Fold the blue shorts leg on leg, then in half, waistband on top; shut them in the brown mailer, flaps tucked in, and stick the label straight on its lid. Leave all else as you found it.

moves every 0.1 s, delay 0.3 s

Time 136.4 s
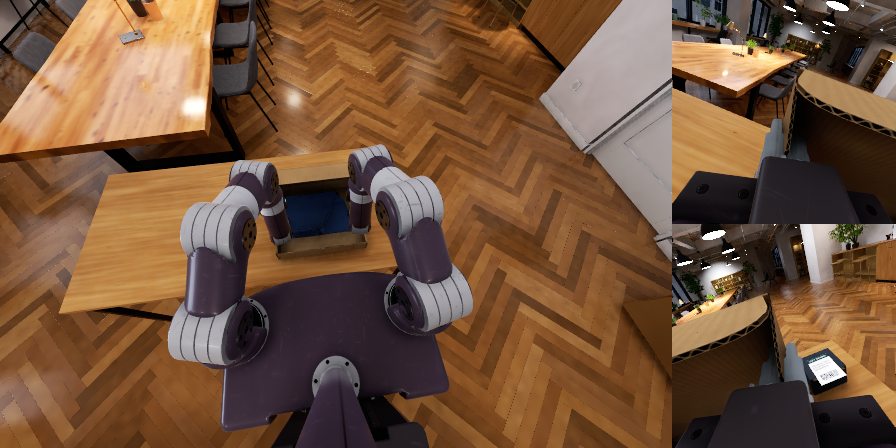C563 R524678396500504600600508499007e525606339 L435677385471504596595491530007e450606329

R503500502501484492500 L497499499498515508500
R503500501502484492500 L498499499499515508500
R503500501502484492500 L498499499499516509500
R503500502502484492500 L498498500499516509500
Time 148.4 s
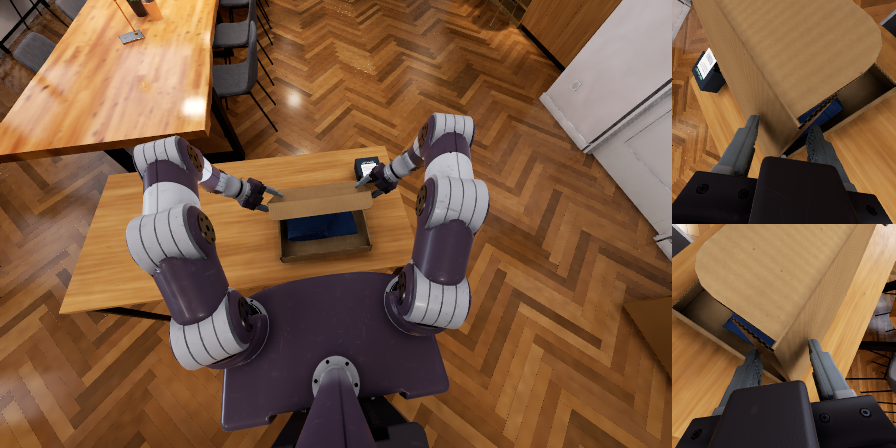C563 R526692378437577501431443546057e555588340 L445692369560578518446556437057e422587324

R501517487507499502500 L503516487508501500500
R501517487507499502500 L502516487508501500500
R501517488507499502500 L502517488508501500500
R501518488507498502500 L503517489507501500500
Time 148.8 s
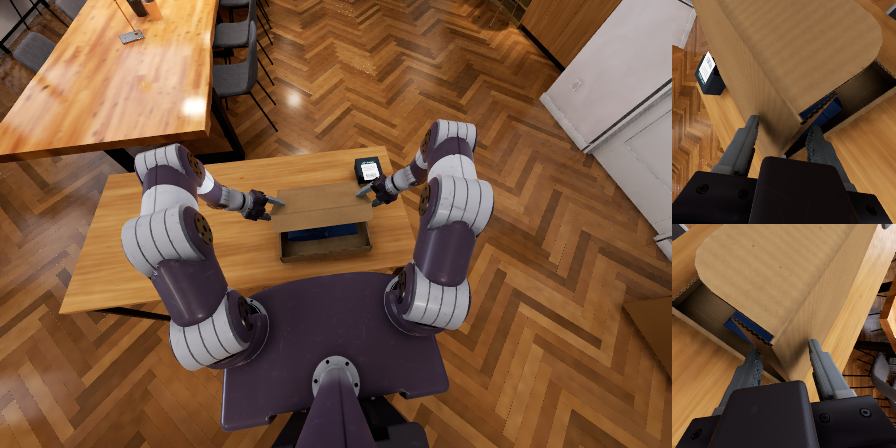C563 R526699373435575508432437539057e558592339 L445698364560576526445562444057e421591322

R501518489507498502500 L503517489507501500500
R501518490507499502500 L502517490508501500500
R501518491507499502500 L502517491508501500500
R501517491507499501500 L502516492507501500500
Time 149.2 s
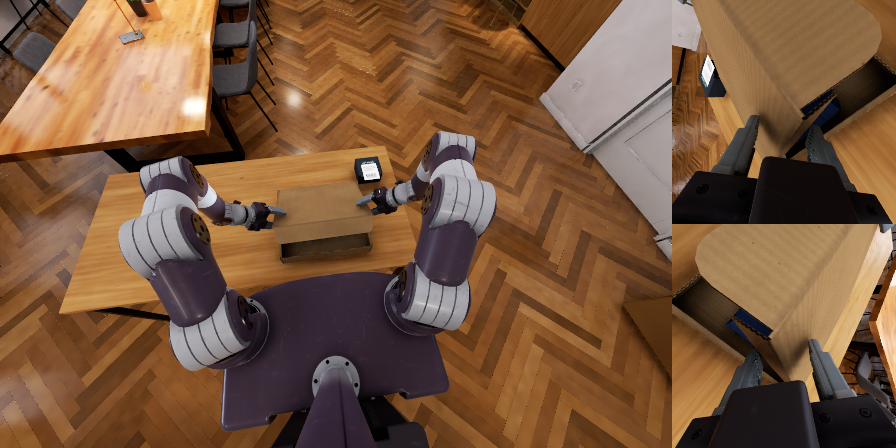C563 R527706369432572515434431530057e560599338 L446706359560573533444568452057e419598321

R500516492507499501500 L502515493507501500500
R500516493506499501500 L502515494506501500500
R500515494505499502500 L502514494506501500500
R500513495505499501500 L502513495506501500500
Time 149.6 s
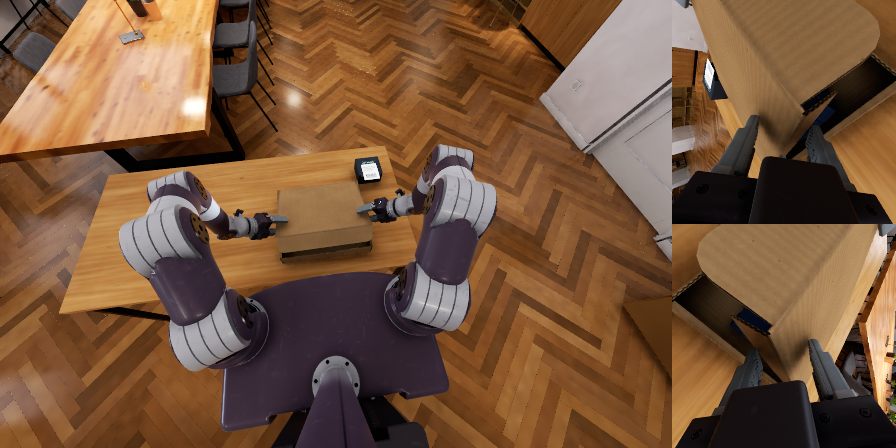C563 R527714366431569522435427521057e563606336 L446713356560569540443572461057e418606318

R500512495505499501500 L501511496505500500500
R499511496504499501500 L501510497504500500500
R499509497503499501500 L501508497503501500500
R499507497503499501500 L501506498503501500500
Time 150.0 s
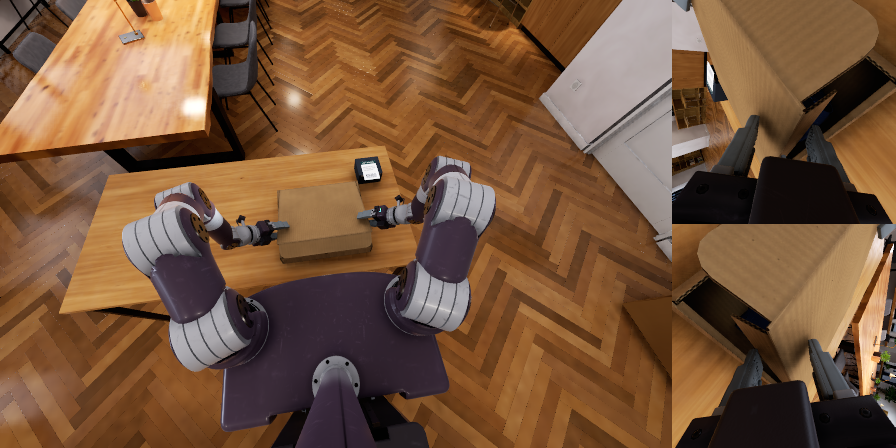C563 R528720364429566526436425515057e564613334 L447719355560566545442575468057e417613317

R499505498 L501504498
R499503498501500500500 L501502499
hold
L501499499
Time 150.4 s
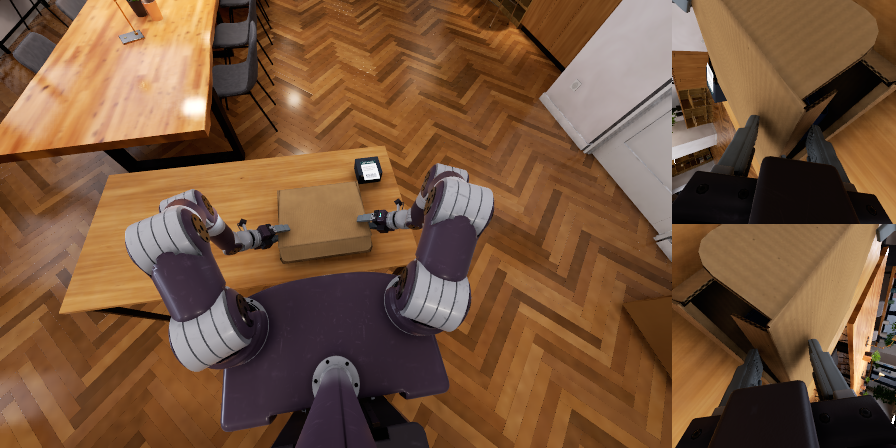C563 R528723363428564528436424511057e565618333 L447723354560565547441576471057e417617316

L501499499
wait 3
L500499499
L499499499
L499499499
R500499499 L498499499
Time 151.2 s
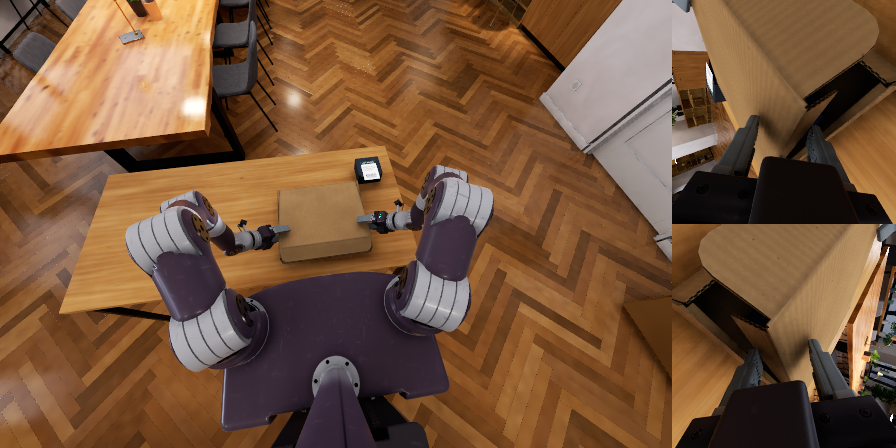C563 R528723363429564528436424511057e565618333 L447723354560565547441576471057e417618316

R501499499 L498499499501500500500
R503499500 L497499499
R504499500 L497499499
R504499500 L497499499
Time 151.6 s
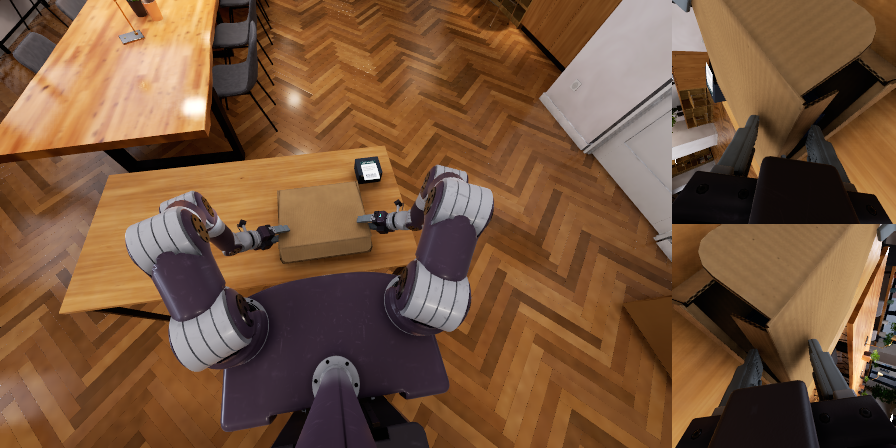C563 R528723363429564528436424511057e565618333 L446723354560564547441576471058e416618315

R503498499 L497499499
R503495499500501501500 L498499499500500499500
R503490498499502501500 L499500498500499498500
R503484496498503500500 L499500498501499497500
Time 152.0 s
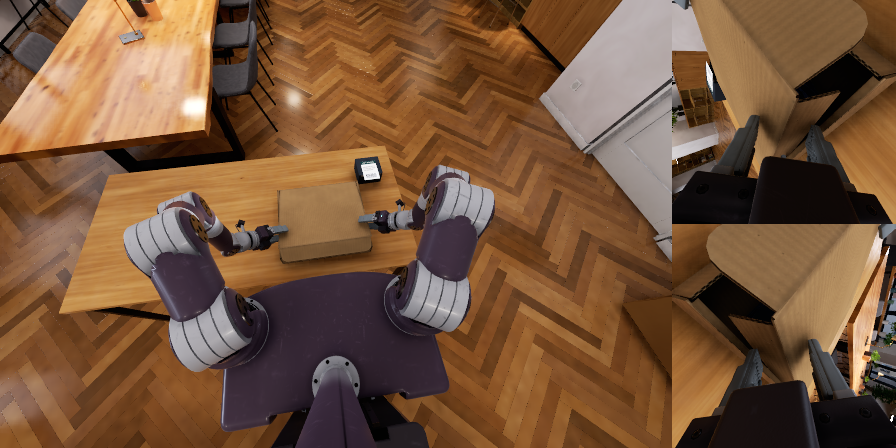C563 R529723363428564528436424511056e566618333 L444723354560564547441576472057e415618315

R503479494498503500500 L498500498501499496500
R503476493497504501500 L498501498501499495500
R503476492496505501500 L498501498501499494503
R503479492496505501500 L498502498502499494500
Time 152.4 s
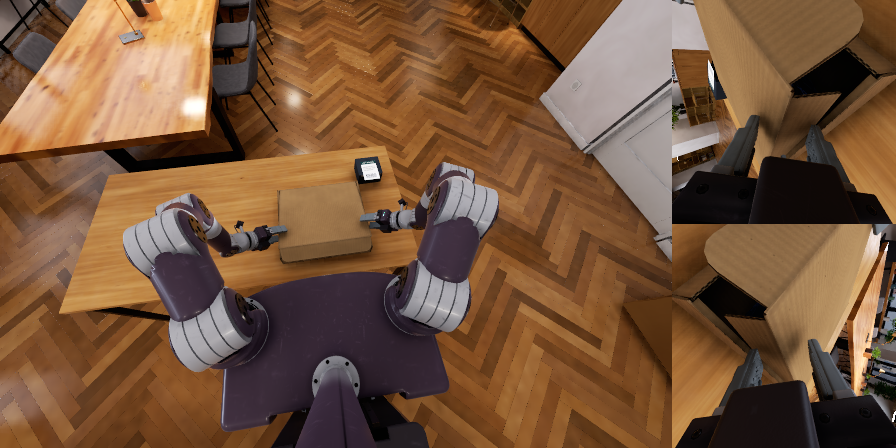C563 R531718362429564529437424514056e567611332 L444723353562562548444578472057e413620314

R502482491496505501500 L498502498502498494500
R498487489495506501500 L498501499501498494500
R494490487495507501500 L499501499501499494500
R488491484494508502500 L499501499501499495500
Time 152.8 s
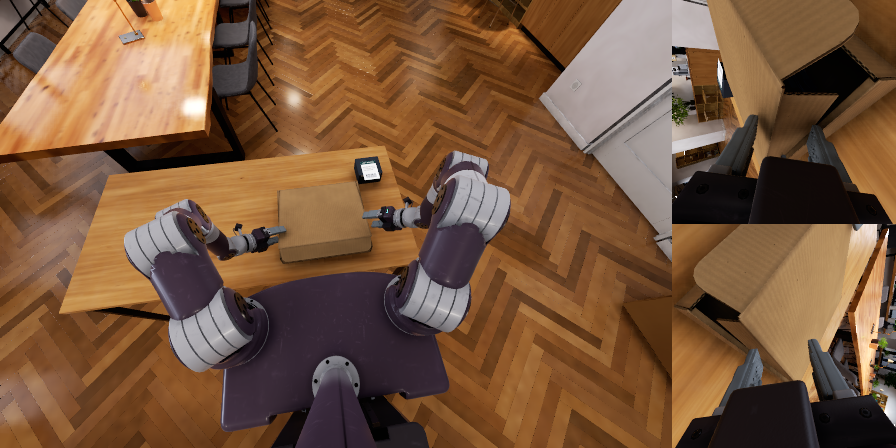C563 R532709359431565531439424523056e568602330 L443724353566555550452583473060e411625313

R482492482494509502500 L499500499501498495500
R477493479493510502500 L499500499501499497500
R473493477492511502500 L500500498501500498500
R472494477492511502500 L500500499
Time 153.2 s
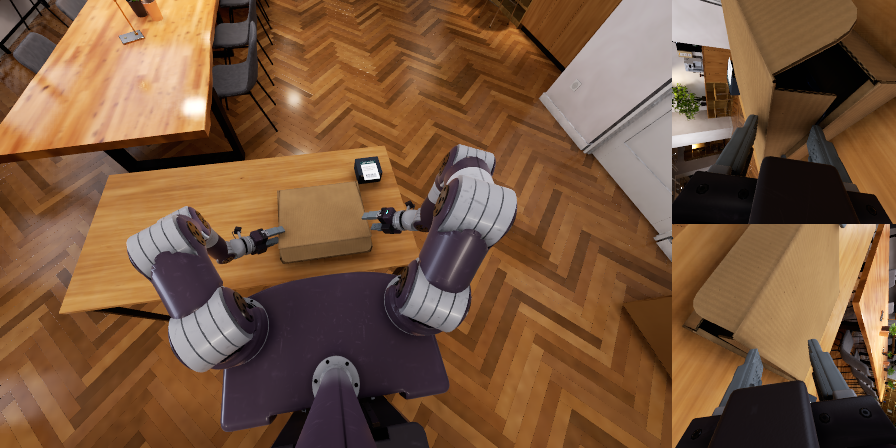C563 R530705355433566533443425534056e566597329 L443725353570550552459587472061e409628311

R471496478492511501500
R472497480493511501500
R472498482493511502500
R473500484493510502500
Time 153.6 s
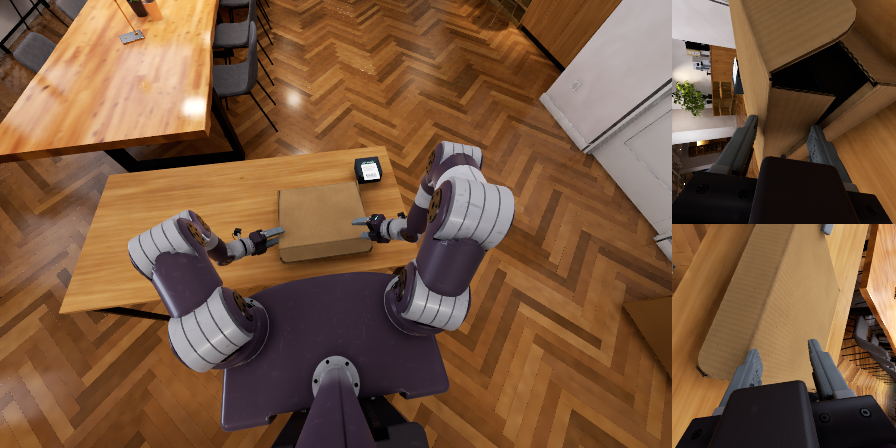C563 R517703345438569536453429553056e553593328 L443725353571546553462589473060e409631311

R473502486493510502500
R471504486492511502500
R469506486492512502500e449504493
R469508487492512502500
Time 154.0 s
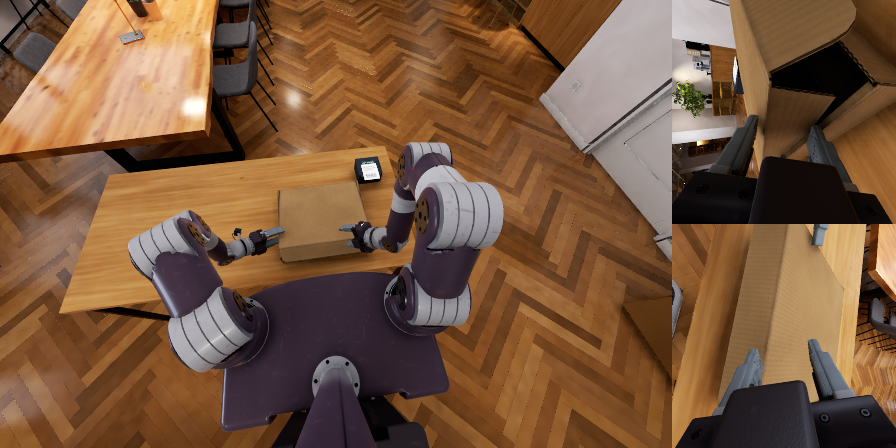C563 R505702339442572538463435567056e537592326 L443725353571546553462589473060e409631311

R469509488493511502500
R471510488493509501500
R473510489494508501500
R477509492496506501500
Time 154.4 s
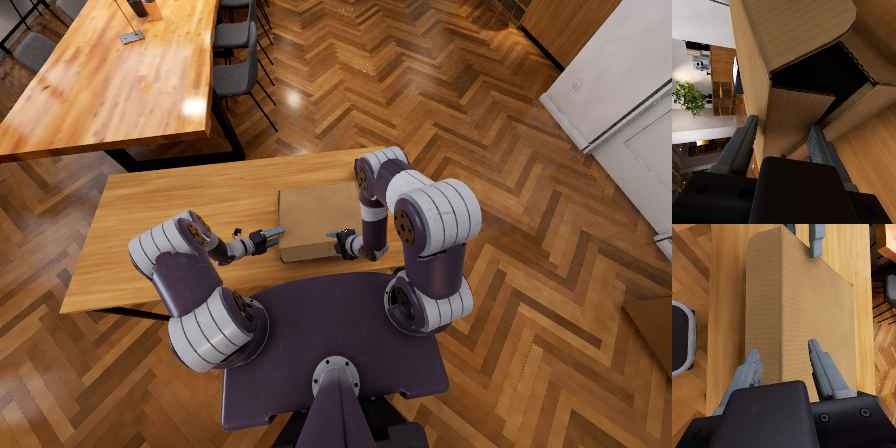C563 R494705334446575539476442578056e520594324 L443725353571546553463589473060e409631311

R480508494497504501500
R484508497
R487508500
R489509502
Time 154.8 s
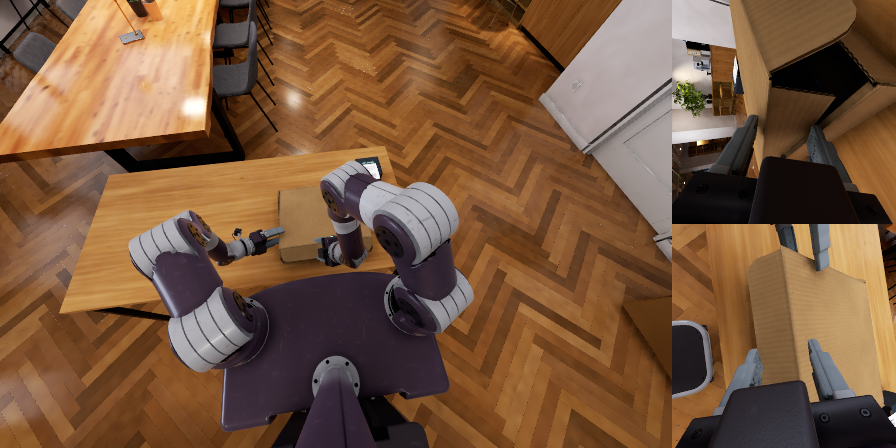C563 R481711330450578539488449585056e502597315 L443725353571546553463589473060e409631311

R490508503
R493506503
R496503502
R498501501
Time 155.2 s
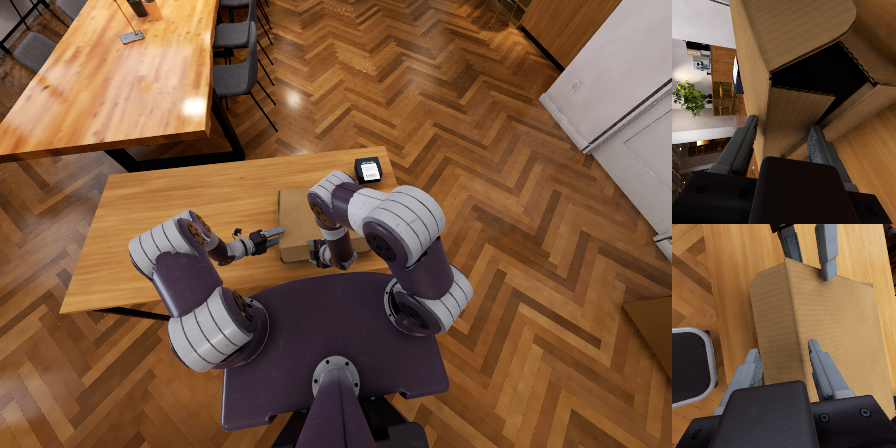C563 R475715330450578538488450586056e498601313 L443725353571546553463589473060e409631311

hold
hold
hold
hold
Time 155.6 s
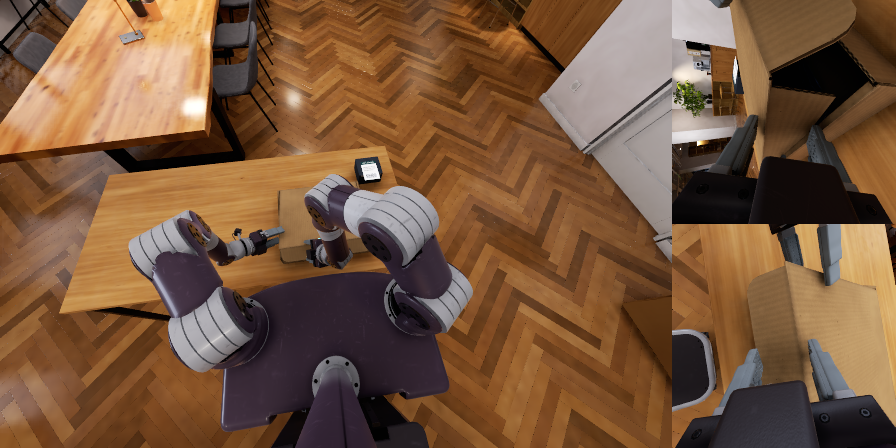C563 R473716332450578538488450586056e498602313 L443725353571546553463589473060e409631311

hold
R502499500
hold
R502500500
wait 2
R501499500499500500500
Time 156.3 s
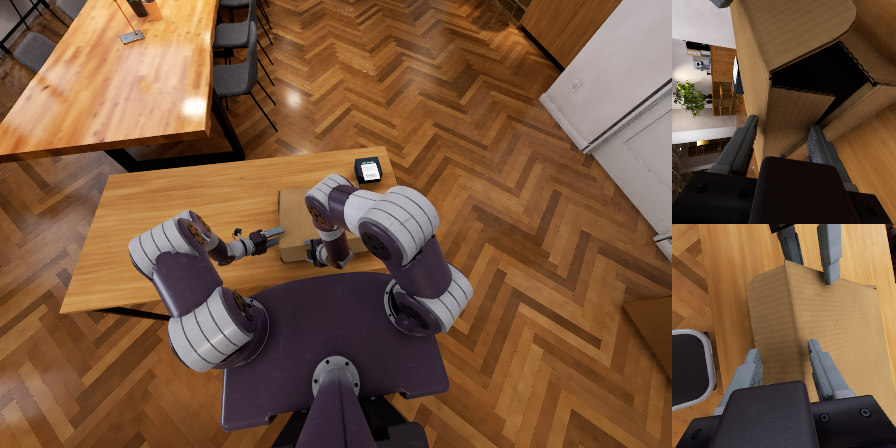C563 R473716332450578538488450586056e498602314 L443725353571546553463589473060e409631311

R500499502498500499500 L501500499500500501503
R500500504496500499500 L502500500500500501503
R500501505494501499500
R499502506494500499500 L503501500
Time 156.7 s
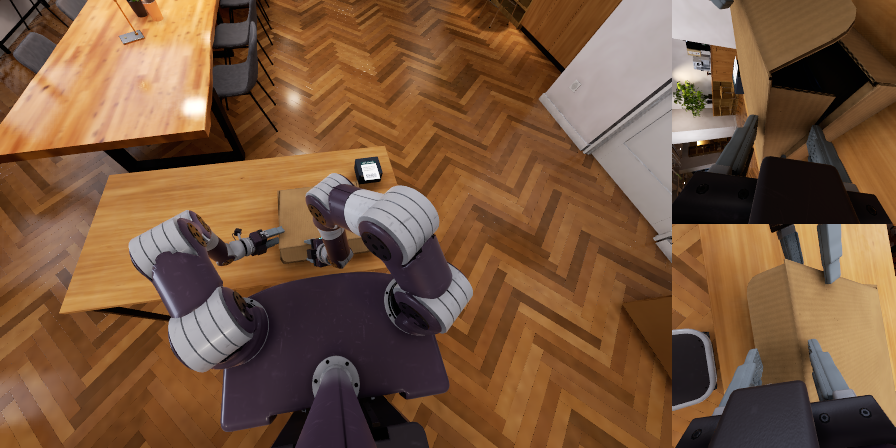C563 R473716332451579537488451587056e498601314 L443725353571546553463589473062e409631311

R499501507494500500503
R500501506496500500500 L503501500
R501501504497500499500 L504501499500500500503
R501501502 L504502499
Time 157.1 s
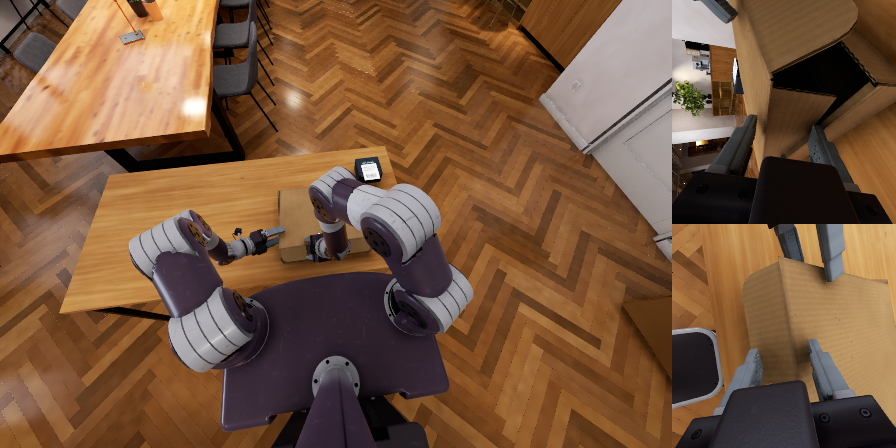C563 R473717335452582531488458590057e500600317 L443725354571546553462589473062e409631311

R500501502 L504503498
L503504499
R500502502501500501500 L503504499500500500504
L503504499
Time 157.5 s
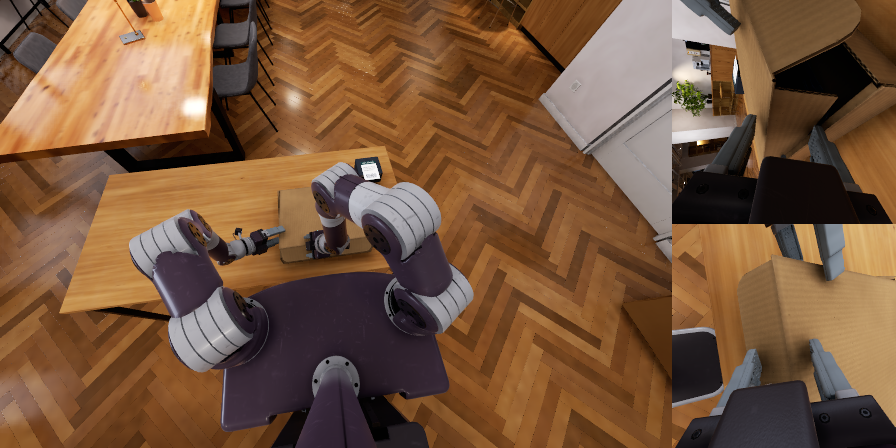C563 R473718337452583528487462592059e501600320 L443725354571546553462589473064e410631312

R501501501
hold
hold
R501500501501500500500
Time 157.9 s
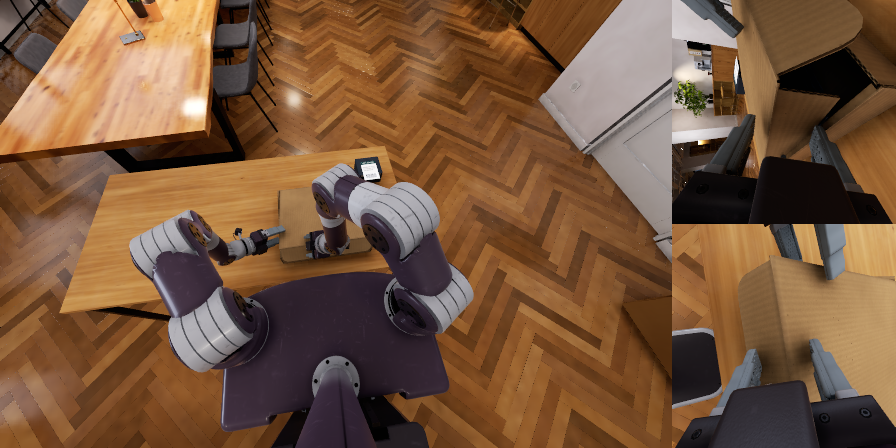C563 R472719337452583529488461591059e501601320 L443725354571545554463589474066e409631312

R501501502
R500501502503501500500
R500501502504501499500
R500501502505500499500
R500502503505500499497
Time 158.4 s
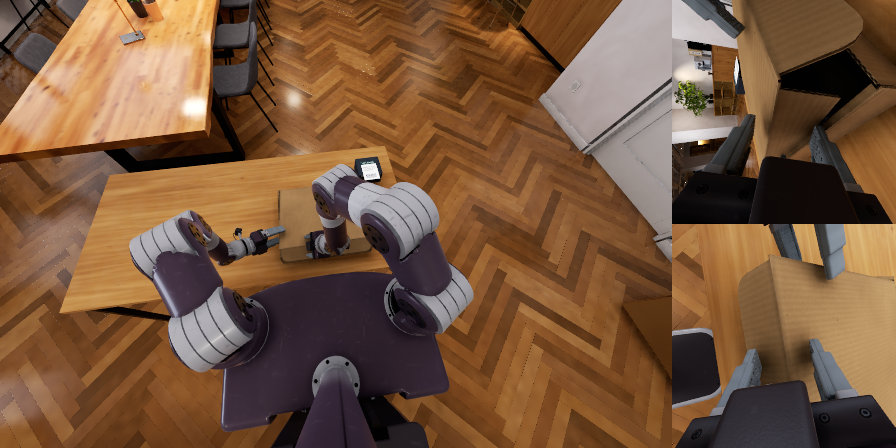C563 R472719338452582530488460591059e501602320 L443725354571545554463589474066e409631312

R500502503506501500500 L502504499
R500502504507501500500
R499502504507501500500
R499502504506501500497 L502504500
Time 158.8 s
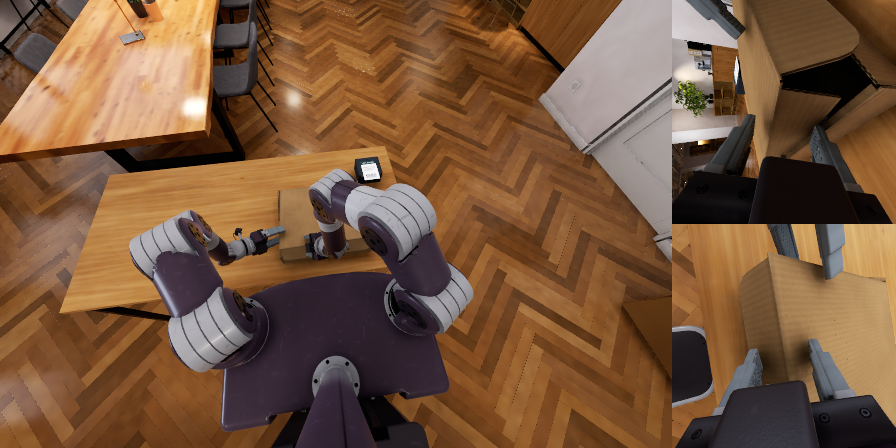C563 R472720338453580537488453588057e499604318 L443725354571545554463589474067e409631312

R499502504506501499500
R500502505507502499500
R500502505506501500500 L502504499
R499501505506501500496
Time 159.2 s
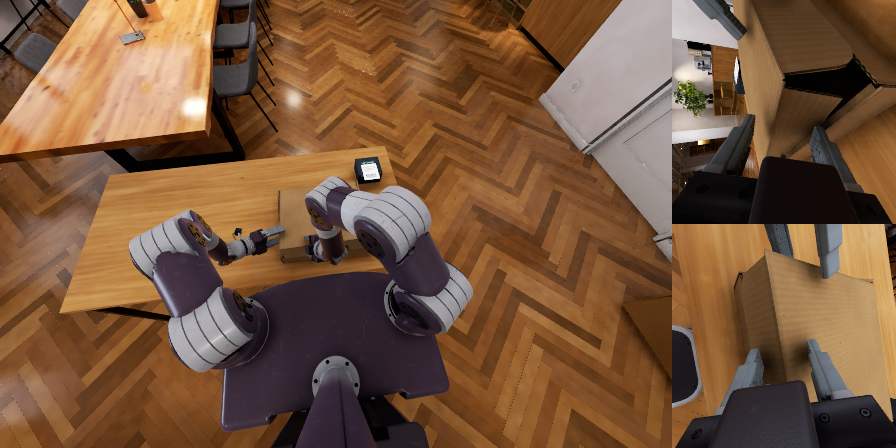C563 R472721339455578544489446583054e497606315 L443725354571545553463589474067e409631312

R499501505505501500500
R499501505504501500500
R499501504504501500500
R499500504504501500500
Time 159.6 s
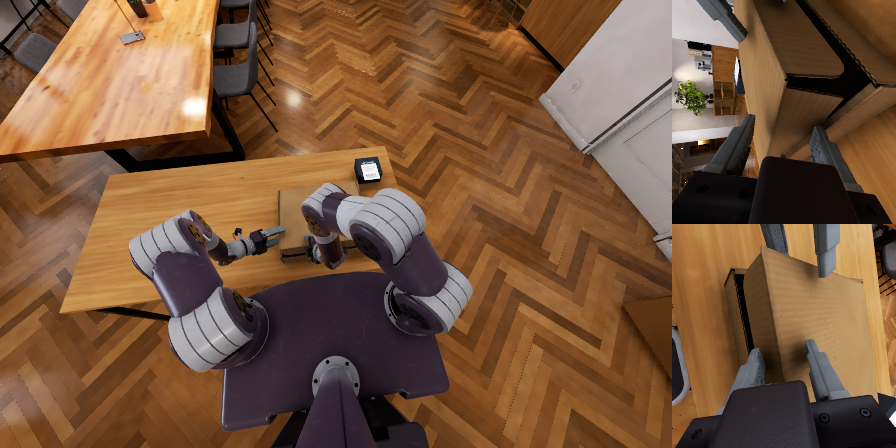C563 R472721341457574551489440579050e495609313 L443725354571545554463589474067e409631312

R499500504
R499500504501500500497
R499500503501500500497
hold
